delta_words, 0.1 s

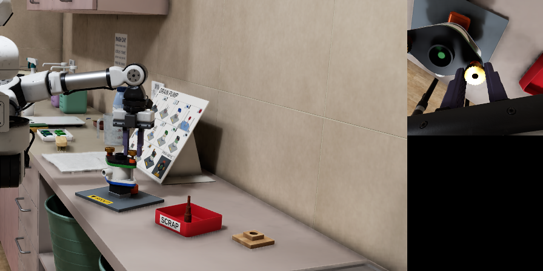R -184 364 1697, 0 100 0, 99 0 -15, 28. Base. Camera 1434, 1 18 98, 100 -6 0

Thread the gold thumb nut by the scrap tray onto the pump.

R down 6 close 28
